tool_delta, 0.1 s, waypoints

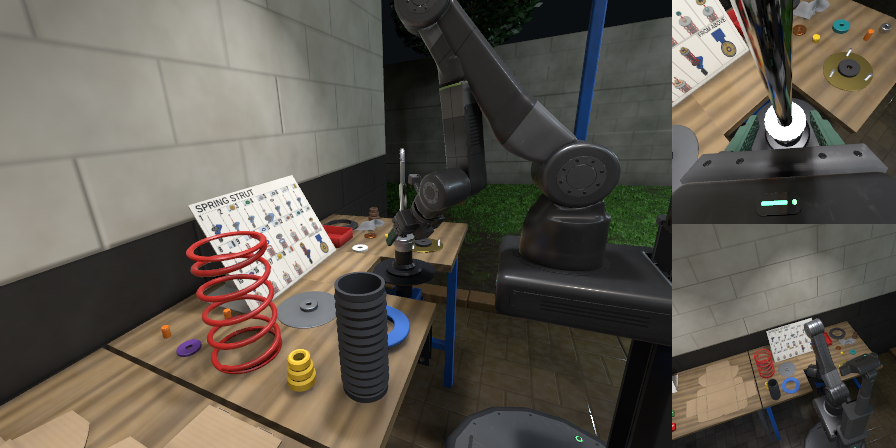R 159 303 798, -25 71 66, 94 0 35, 74. Base. Camera 418, -2 30 95, 100 8 0

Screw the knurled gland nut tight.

R501500502503501498459 B500500500
